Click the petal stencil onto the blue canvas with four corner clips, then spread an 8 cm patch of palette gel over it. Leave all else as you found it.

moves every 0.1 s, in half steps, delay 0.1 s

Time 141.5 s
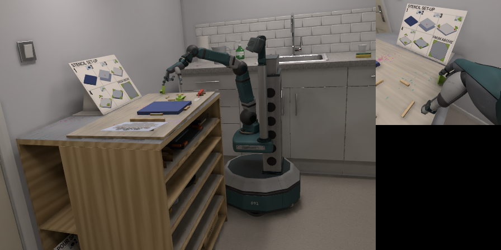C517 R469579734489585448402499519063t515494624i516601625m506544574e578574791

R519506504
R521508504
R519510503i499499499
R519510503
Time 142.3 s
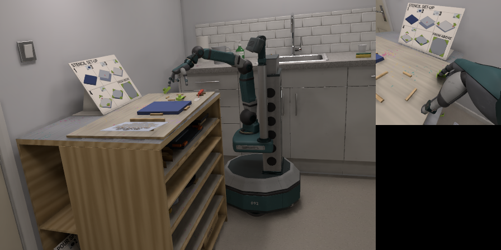C517 R477582736489584447402500520062t515494624i515600625m506544574e587573795

R511478504
R504466501
R500470500
R500484498
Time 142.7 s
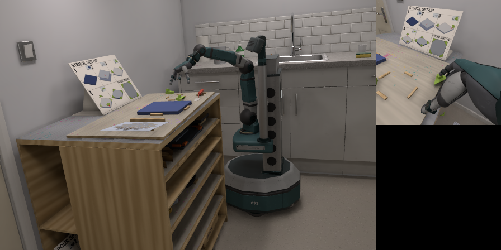C517 R480578736489584446402500520062t515494624i515600625m506544574e588573796

hold
hold
hold
R494500501507494503500t500503501i500497501
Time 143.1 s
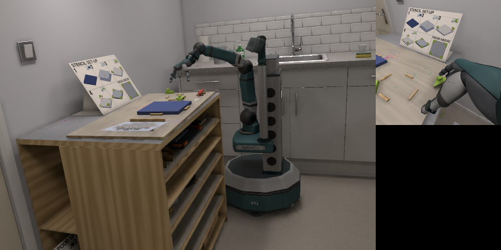C517 R479576736489584446402500519062t515494624i515600625m506544574e587573795

R488500500516486507500t500507501i500493501m500500498
R484500499520482508500t500505500i500495500m500500501
R484500499522480506500m500500501
R484500499520480506500t500502499i500499499m500500501
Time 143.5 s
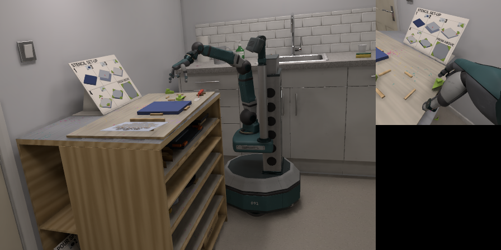C517 R477576737491590457400494507053t515500625i515593626m506543574e582573793

R484502499520482506500t500504500i500497500
R486502501520482508500t500505500i500496500
R485502499520480508500t500505500i500495500
R485500499520480508500t500504500
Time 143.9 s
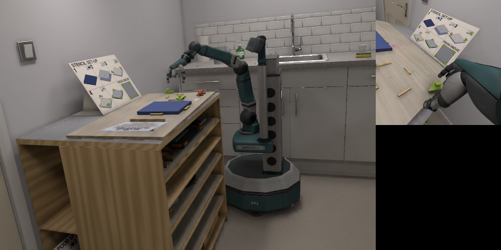C517 R474577737491594467401489494048t515504624i515590626m506544574e579574792

R484502499520480506500t500504500i500496500
R484502499520480506500t500504500i500496500
R485502499520480506500t500504500i500495500
R485502499520480506500t500504500i500496500
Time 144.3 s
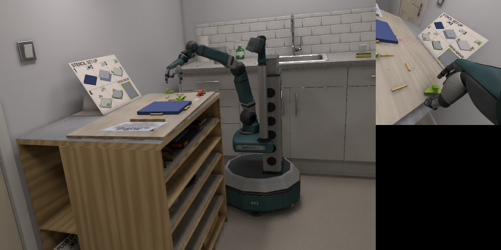C517 R470577737490598480404486478041t516508624i515585626m506544574e574575789

R485502499518480507500t500504500i500495500
R485502499518480507500t500504500i500495500
R486500501520480506500t500508500i500495500
R486502501520480506500t500503500i500495500
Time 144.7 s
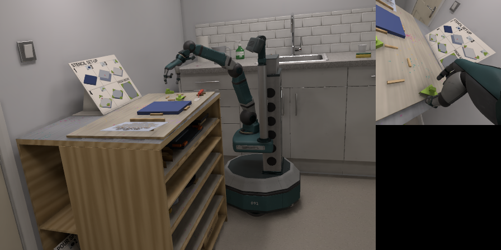C517 R467578737488599492409486462033t515513624i515579626m506544574e569576787

R485504499520480506500t500508500i500495500
R487502498518478509500t500503500i500495500
R485502499520478508500t500504500i500495500
R486502501520478506500t500504500i500495500
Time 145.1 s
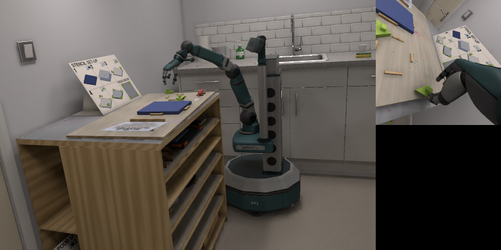C517 R464578738482598504417487446024t515520624i515574626m506544574e565577785

R484510499520480506500i500494500
R490514500515484505500t500504500
R494520501511488504500t500505500
R496524501t500504499i500496499m500500499
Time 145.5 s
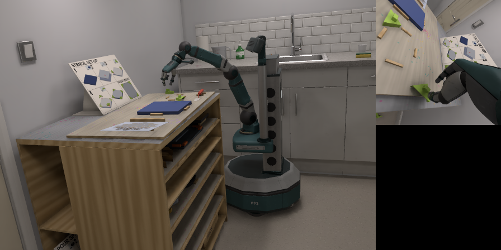C517 R461580738477596514425492434017t516524625i515568626m506544574e561578784

R498526500t500502500i500499500m500500501
R500526500m500500501
R502524500t500503500i500496500m500500501
R502516500t500505500i500495500
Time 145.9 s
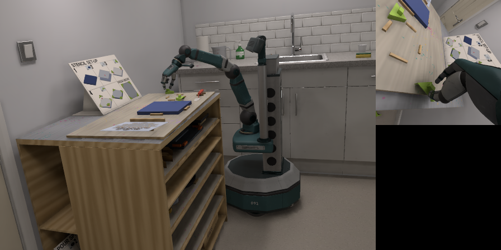C517 R461586738477596515426492433013t516526624i516566626m506543575e564577785

Ri500495500
Rt499504500i500495500
Rt499504500i500495500
Rt499504500i500494500
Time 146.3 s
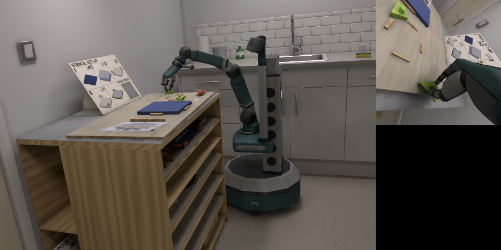C517 R461587738477596515426492433005t515532624i516560626m506543575e565577785

Rt500504500i501494500
Rt500501499i500498499
Rt501505498i501494497m500500498
Rt501508497i501492496m500500497
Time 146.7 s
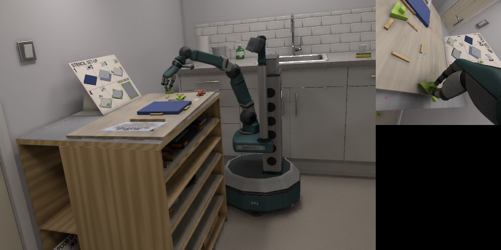C517 R461587738477596515426492433002t515533624i516557626m506543575e565577785

R500494500i501493498m500500497
R502468491500498500500m500500497
R508446476500494500500m500500497
R518458446500488500500m500500497
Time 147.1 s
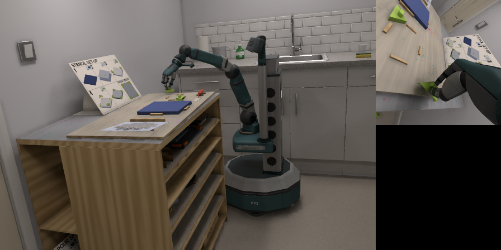C517 R462581736476596514427492432001t515534624i516557626m506544570e562578783

R531484417500482500500m500500497
R536498401500480500500
R540500399500478500500m500500497
R539504397500480500500
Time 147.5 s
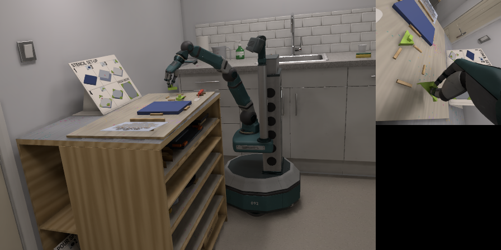C517 R467579720475596512436492424001t515534624i516557626m506544568e559580778

R537508403498482500500
R526522432500488500500m500500497
R516532464500494500500
R509526484
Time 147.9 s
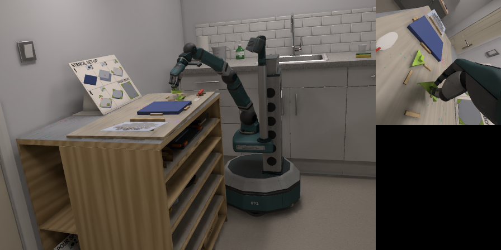C517 R473582704474596509445492417001t515534624i516557626m507544565e557583771

R505514493500498500500m500501498
hold
hold
R502500498
hold
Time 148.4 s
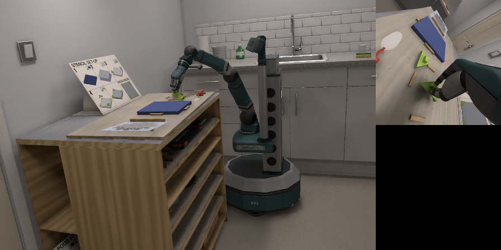C517 R474585703473596509446493416002t515534624i516557626m507545563e559582773

R500500500
hold
R500504502
R500510500
R500512500t501503499i501496499
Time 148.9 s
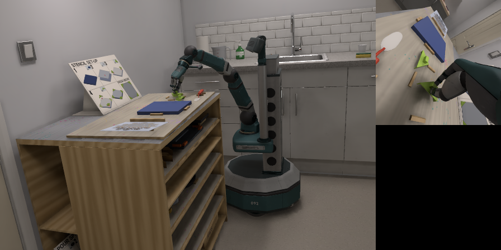C517 R474585702473596508446492416002t515534624i516557626m507545562e560581773

R500508500t500499500i500499500
Rt500498500i500502500
Rt500496500i499504500
Rt500491500i499512499m500500502
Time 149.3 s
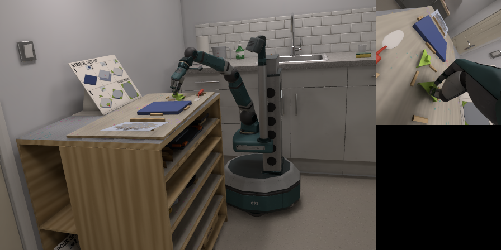C517 R474587702474596509446493416004t515532624i516557626m507545562e561581773

Rm500497504
Rt500496500m500500506
Ri500502500m500498506
Rm500500506
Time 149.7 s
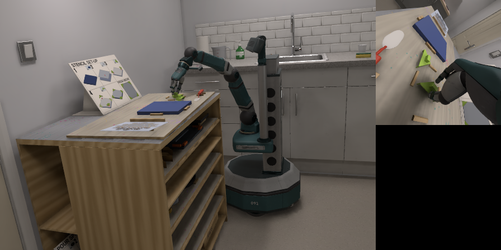C517 R474587702474596508446493416016t515524624i515568625m507543566e561581773

Rm500500502
Rm500500502
Rm500500502
hold
R499480504498502500500m500500502
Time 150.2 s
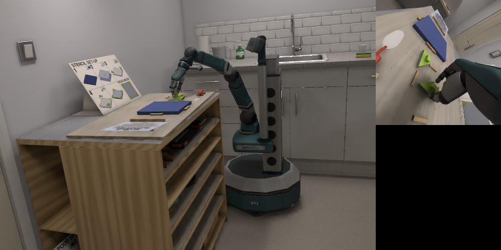C517 R474587702474596508446493416015t515525624i515568625m507543572e561581773

R494444511498504500500m500501502
R481436540494514501500
R460464579488528500500
R448484612482536501500
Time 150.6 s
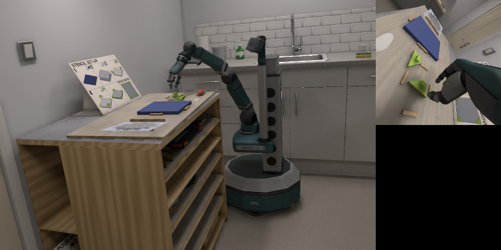C517 R470577711474596506438488423016t515525624i515568625m507544574e557582774

R443496619482540503500
R444500623482540503500t500502500i500498500m499500500
R447504626482542503500t500499500i500501500
R452508631480542504500t500499500i500501500
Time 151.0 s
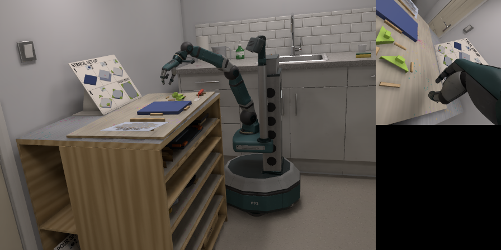C517 R460577731474596501421479443015t515526624i515568625m506544574e562578782

R459512636480544502500
R464516641482544501500t500498500i500502500
R468520642482544499500
R474528643480546500500t500498500i499502500
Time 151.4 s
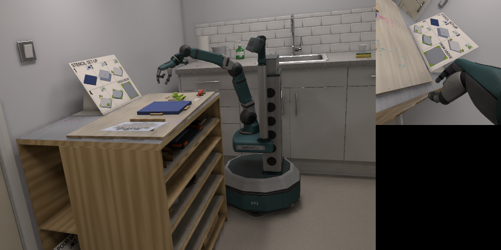C517 R452580758472596496408472473017t515524624i516569625m506544574e569575790

R476538643480546500500
R479554634478544502500t500498500i499502500
R482574621476544503500i500501500
R489598604474542501500i500501500
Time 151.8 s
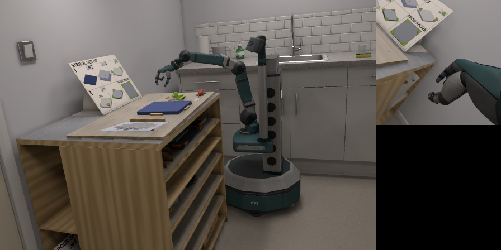C517 R448589784470595489405471508020t515522624i515571625m506544574e575574795

R495616582474536501500
R501630561474532501500
R507636546474528503500
R507638537474526503500
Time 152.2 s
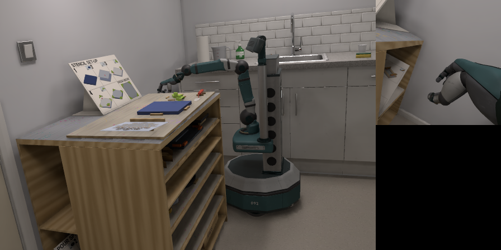C517 R447613799465591479411474538021t515521624i515572625m506544574e580574796

R506638533476524503500
R508638529476524503500
R507638525478522502500
R506638521478520504500
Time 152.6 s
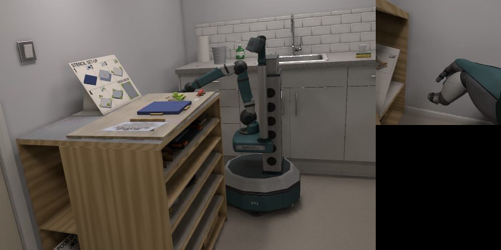C517 R448642804458585469420481557021t515521624i515572625m506544574e578574797

R503638516480518504500
R502638512482516503500
R501640508483514505500
R501640504483512507500
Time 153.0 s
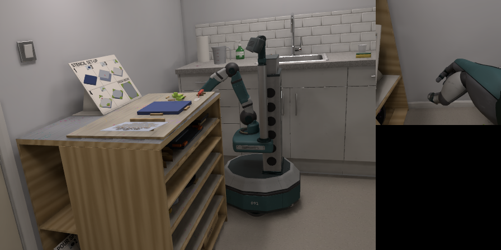C517 R448671807452579463428488568021t515521624i515572625m506544574e565577799

R500638502485510507500
R500638498487510507500
R499638494487508507500
R497638493487506507500
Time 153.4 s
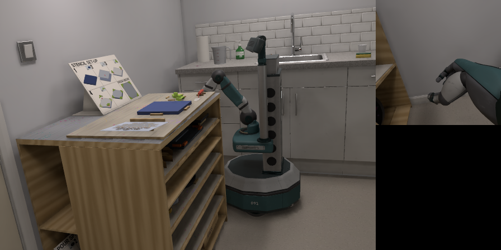C517 R448700806445573459434492574021t515521624i515572625m506544574e542587802

R497638493487506507500
R499638492487506507500
R499638492487506507500
R498636490487506507500
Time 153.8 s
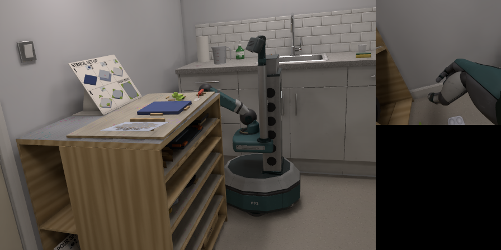C517 R447732804439565454438497578021t515521624i515572625m506544574e515615805

R496632489489504506500
R495628485489502506500
R492624479491502508500
R489618476493498507500
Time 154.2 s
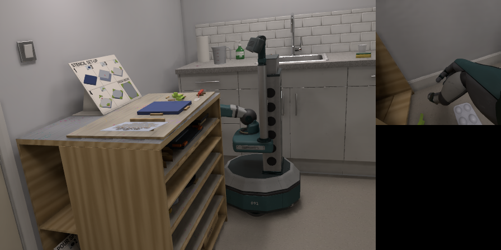C517 R446756800436559451439500580021t515521624i515572625m506544574e506636804

R488612470495496505500
R485606466495496505500
R483602463495494505500
R482598461497494507500
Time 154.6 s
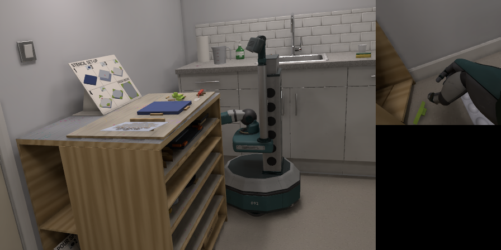C517 R443780793435554447437501578021t515521624i515572625m506544574e503663800

R482594461497494507500
R486572470499494504500
R491538485
R495510495
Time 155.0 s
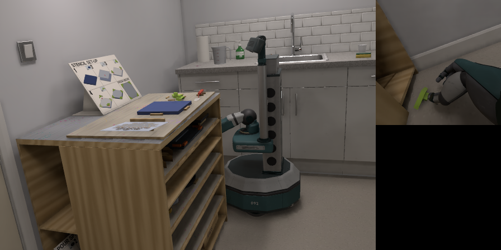C517 R440797786435550443434500575021t515521624i515572625m506544574e507685796

hold
hold
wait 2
R493514493498500500500t500501500
R485528485498498500500
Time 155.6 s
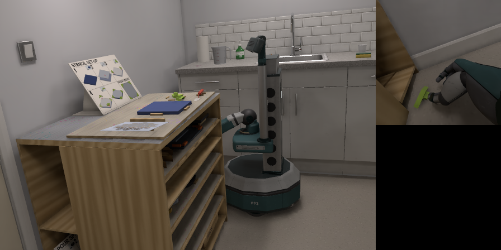C517 R440797786435551443434500575021t515521624i515572625m506544574e507686795

R482534481498496502500t501505500i501496500m500500499
R483530483t501500500i500500501m501500500
R483526485t500499500i500500501
R483520485500498500500i500501500m500500501
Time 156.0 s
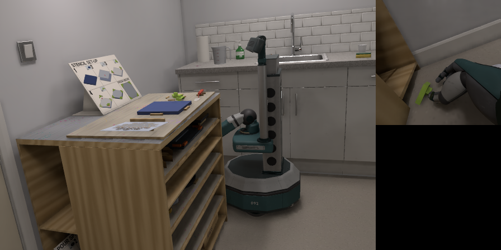C517 R436804782436549441432500574017t515524624i516570625m506543574e511695793

R483514485500498500500i500500499
R487512486500498500500t500504500i500493499
R492506491i500495500
hold
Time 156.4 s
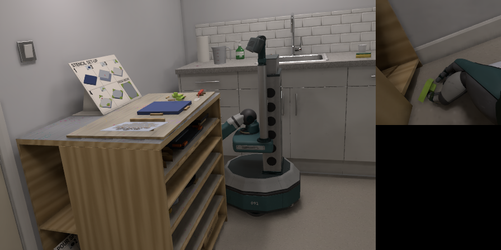C517 R433807779437549440431500572019t515523624i516570625m506543574e514700792

R498498500t500503500i500496500
Rt500503500i500495500
Rt500503500i500495500
Rt500503500i500495500
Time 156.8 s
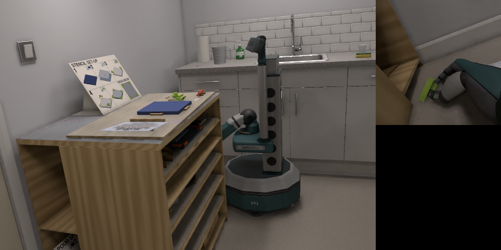C517 R433807778437549440431500572011t515527624i516564625m506543574e514701792

Rt500501500i500498499
Rt500504499i500495498m500500498
Rt500508498i501491497m500500497
R500496500t500509498i501492498
